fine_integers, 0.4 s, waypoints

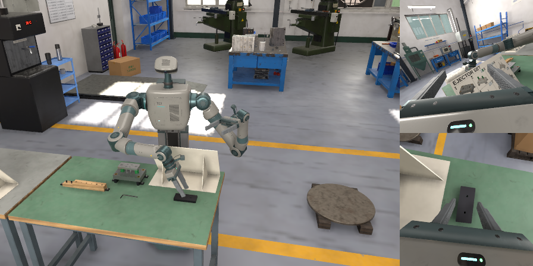R 670 146 908, 7 42 -91, 99 -15 0, 67. L 442 319 1184, 71 -70 -7, -71 -70 -13, 128. Base. Camera 2160 282 2002, -90 -3 -44, -3 100 -1
66977,14573,90779,-21414,-18325,-4797,6670,44157,31879,118353,18181,-8892,17859,12800,0,0,0

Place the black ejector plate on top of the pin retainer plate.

67085,14674,86728,-21406,-18321,-4797,6670,44159,31859,118350,18180,-8893,17861,12800,-1,10,-4
